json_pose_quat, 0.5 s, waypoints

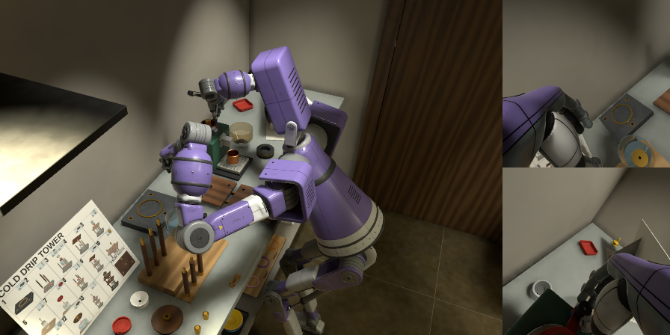R 583 -332 213, 0 0 -100, 11 -99 0, 13, tips 8 32 123, 23 61 124, 6 61 125, -10 43 56. L 419 251 384, 0 0 -100, -99 15 0, 43, tips 15 -18 124, 24 -75 126, 6 -76 125, -10 -40 66. Base. Camera -230 1179 1313, 30 -71 -64, -92 -39 1
{"right": {"position": [0.583, -0.332, 0.213], "rotation": [0.001, -0.998, -0.057, 0.000], "gripper": 0.013, "thumb": [0.008, 0.032, 0.123], "index": [0.023, 0.061, 0.124], "middle": [0.006, 0.061, 0.125], "ring": [-0.010, 0.043, 0.056]}, "left": {"position": [0.419, 0.251, 0.384], "rotation": [0.000, -0.652, 0.758, -0.002], "gripper": 0.043, "thumb": [0.015, -0.018, 0.124], "index": [0.024, -0.075, 0.126], "middle": [0.006, -0.076, 0.125], "ring": [-0.010, -0.040, 0.066]}, "base": [0.000, 0.000, 0.000]}

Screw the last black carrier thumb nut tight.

{"right": {"position": [0.584, -0.334, 0.213], "rotation": [-0.001, -0.984, -0.177, -0.001], "gripper": 0.023, "thumb": [0.015, 0.028, 0.124], "index": [0.023, 0.066, 0.125], "middle": [0.006, 0.066, 0.125]}, "left": {"position": [0.418, 0.250, 0.384], "gripper": 0.042, "thumb": [0.015, -0.019, 0.124]}}
